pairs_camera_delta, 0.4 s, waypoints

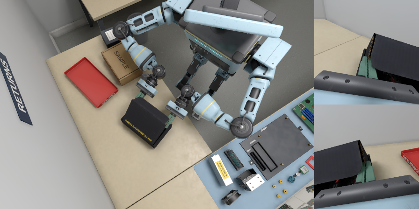R -117 -12 1093, -62 79 -1, -76 -59 25, 2. L 47 109 1049, -57 82 -1, -81 -56 17, 2. Base. Camera 1958, 0 -35 -94

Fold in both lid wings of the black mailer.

R: position x=-2 y=+3 z=+5 rotation rx=+1.2 ry=+0.3 rz=+0.0 grip=+37 | L: position x=-1 y=-1 z=+0 rotation rx=-0.2 ry=+0.6 rz=-0.2 grip=-1 | base forward=+0 left=+0 turn_left=+0.0
